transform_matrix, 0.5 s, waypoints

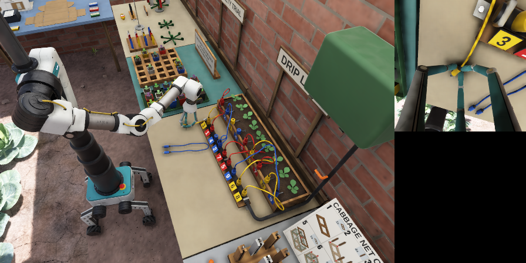R 566 94 11, -18 0 -98, 0 -100 0, 9, tips 0 -16 198, 5 5 197, -7 6 197. Base. Camera 476 -850 1156, 10 61 -79, 98 -18 -1
matrix: 0.984 0.003 -0.179 0.566 0.003 -1.000 -0.001 0.094 -0.179 0.000 -0.984 0.011; gripper: 0.009; thumb: 0.000 -0.016 0.198; index: 0.005 0.005 0.197; middle: -0.007 0.006 0.197
base: 0.000 0.000 0.000

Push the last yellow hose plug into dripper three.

matrix: 0.983 0.003 -0.181 0.565 0.002 -1.000 -0.002 0.093 -0.181 0.002 -0.983 0.010; gripper: 0.010; thumb: 0.000 -0.017 0.198; index: 0.006 0.005 0.197; middle: -0.009 0.006 0.198
